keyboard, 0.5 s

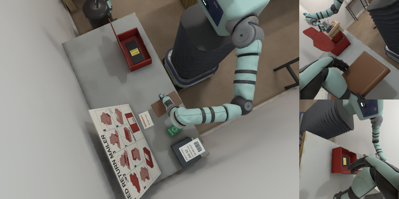R -246 808 637, -20 92 -35, 88 1 -47, 63, tips 13 2 104, 18 77 105, 3 77 105. L 94 895 139, 1 100 0, 54 0 -84, 73, tips 12 3 104, 17 -82 105, 3 -83 105. Base. Camera 1772, 0 98 18, 100 0 0

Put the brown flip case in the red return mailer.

R> w1 x1 L> a62 r16 w118 q23 x15
